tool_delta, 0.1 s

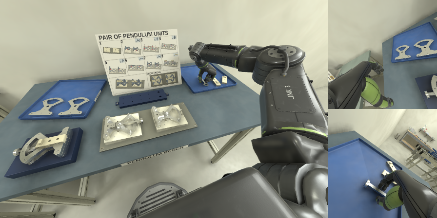R 252 388 603, -2 100 8, 96 0 28, 23, tips 15 28 125, 23 66 126, 6 66 125, -10 40 66, -21 39 60. L -584 227 138, 0 100 1, 57 1 -82, 80, tips 15 1 124, 24 -95 125, 7 -94 125, -10 -40 66, -22 -39 60. Base. Camera 408, 0 74 68, 100 0 0

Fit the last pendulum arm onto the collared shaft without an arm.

R500500500500500500492t500506500i500494500m500495500r500500500l500500500 L500499500t500500500i500499500m500500500r500500500l500500499
